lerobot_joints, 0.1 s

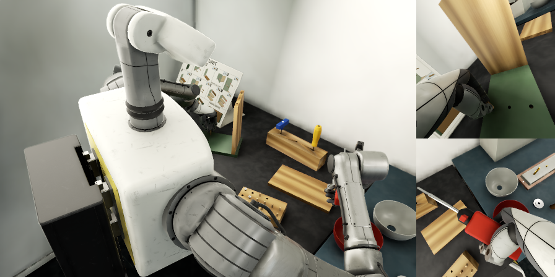R joints 40 26 -40 102 50 -93 109, 620 -41 947, -26 67 -69, 60 -45 -66, 0, tips 17 39 129, 23 56 131, 5 48 130, -11 56 129. L joints 18 70 -41 68 121 -28 -53, 561 630 798, 10 -8 -99, -95 31 -12, 0, tips 17 -41 134, 18 -62 136, 7 -47 74, -11 -45 66. Torso joints 822. Base. Camera -93 -474 1736, 40 68 -61, 87 -50 0
{"right_j1.pos": 39.8, "right_j2.pos": 26.5, "right_j3.pos": -39.7, "right_j4.pos": 102.5, "right_j5.pos": 49.8, "right_j6.pos": -92.6, "right_j7.pos": 108.8, "right_grip.pos": 0, "right_thumb_x.pos": 17.1, "right_thumb_y.pos": 39.1, "right_thumb_z.pos": 129.5, "right_index_x.pos": 23.4, "right_index_y.pos": 56.3, "right_index_z.pos": 131.0, "right_middle_x.pos": 5.4, "right_middle_y.pos": 47.9, "right_middle_z.pos": 129.6, "right_ring_x.pos": -11.0, "right_ring_y.pos": 56.2, "right_ring_z.pos": 129.1, "left_j1.pos": 18.0, "left_j2.pos": 70.4, "left_j3.pos": -40.5, "left_j4.pos": 67.6, "left_j5.pos": 120.7, "left_j6.pos": -28.1, "left_j7.pos": -52.6, "left_grip.pos": 0, "left_thumb_x.pos": 17.0, "left_thumb_y.pos": -41.0, "left_thumb_z.pos": 134.2, "left_index_x.pos": 17.7, "left_index_y.pos": -61.5, "left_index_z.pos": 135.6, "left_middle_x.pos": 6.7, "left_middle_y.pos": -47.2, "left_middle_z.pos": 74.0, "left_ring_x.pos": -11.1, "left_ring_y.pos": -44.5, "left_ring_z.pos": 65.5, "t1.pos": 822.2, "forward.pos": 0.0, "left.pos": 0.0, "turn_left.pos": 0.0}

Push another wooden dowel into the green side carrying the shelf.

{"right_j1.pos": 39.8, "right_j2.pos": 26.5, "right_j3.pos": -39.7, "right_j4.pos": 102.7, "right_j5.pos": 49.6, "right_j6.pos": -92.7, "right_j7.pos": 108.9, "right_grip.pos": 0, "right_thumb_x.pos": 9.0, "right_thumb_y.pos": 59.9, "right_thumb_z.pos": 122.7, "right_index_x.pos": 22.0, "right_index_y.pos": 43.5, "right_index_z.pos": 125.8, "right_middle_x.pos": 5.4, "right_middle_y.pos": 47.2, "right_middle_z.pos": 129.1, "right_ring_x.pos": -10.9, "right_ring_y.pos": 54.7, "right_ring_z.pos": 128.3, "left_j1.pos": 18.0, "left_j2.pos": 69.5, "left_j3.pos": -40.1, "left_j4.pos": 66.5, "left_j5.pos": 120.7, "left_j6.pos": -28.6, "left_j7.pos": -53.4, "left_grip.pos": 0, "left_thumb_x.pos": 18.9, "left_thumb_y.pos": -44.8, "left_thumb_z.pos": 133.3, "left_index_x.pos": 18.1, "left_index_y.pos": -58.5, "left_index_z.pos": 134.5, "left_middle_x.pos": 6.6, "left_middle_y.pos": -47.2, "left_middle_z.pos": 73.8, "left_ring_x.pos": -11.0, "left_ring_y.pos": -44.2, "left_ring_z.pos": 66.3, "t1.pos": 822.3, "forward.pos": 0.0, "left.pos": 0.1, "turn_left.pos": 0.0}
